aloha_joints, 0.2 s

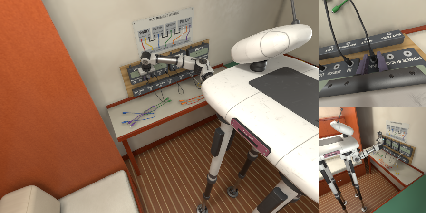R joints 16 104 -84 74 83 -88 59, 873 229 991, 36 -1 -93, -1 100 -1, 25. Torso joints 567. Base. Camera -189 524 1705, 69 -24 -68, -42 -90 -11
[0.272, 1.809, -1.472, 1.295, 1.451, -1.544, 1.022, 0.22, 0.567, 0.000, 0.000, 0.000]

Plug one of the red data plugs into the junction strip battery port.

[0.304, 1.831, -1.441, 1.347, 1.462, -1.568, 1.062, 0.22, 0.567, 0.000, 0.000, 0.000]
